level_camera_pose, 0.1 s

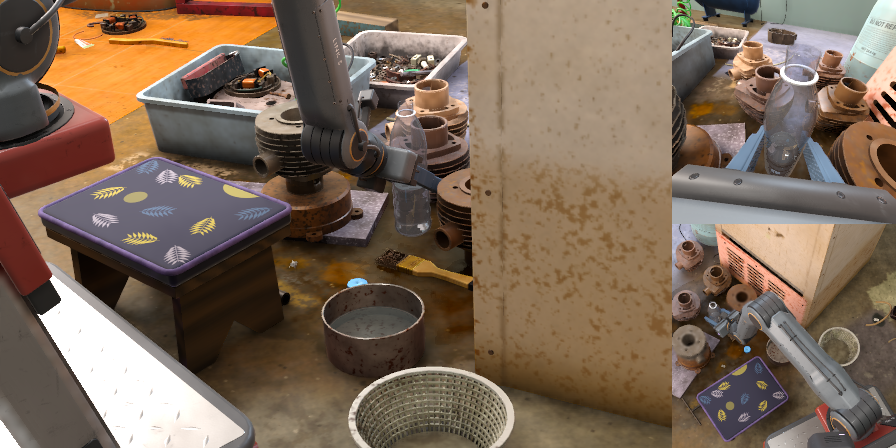R 69 807 1656, 44 59 67, 84 0 -55, 61. Camera 898, -4 47 88, 100 8 0
R517702664544559567584500445061

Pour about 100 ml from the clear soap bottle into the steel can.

R517693661544559567584500445058
